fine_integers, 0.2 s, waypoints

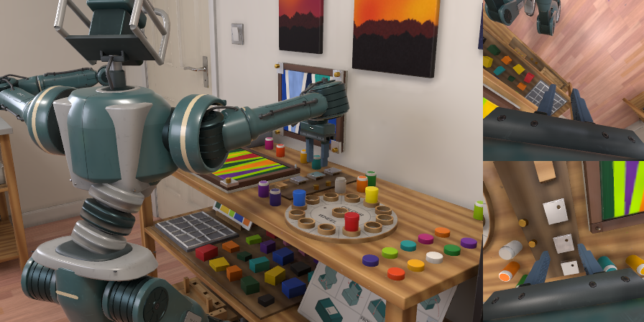R 544 -328 66, 0 0 -100, 51 86 -1, 54. L 347 299 123, 0 0 -100, 1 100 0, 30. Base. Camera -944 -795 541, 86 42 -29, 43 -90 -3
54430,-32763,6570,-8341,-30257,93,5448,34660,29888,12339,-111,-31374,-5,2999,0,0,0

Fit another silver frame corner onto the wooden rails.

54429,-32762,5070,-8332,-30266,90,5448,34663,29890,12327,-111,-31373,-4,2999,6,0,3
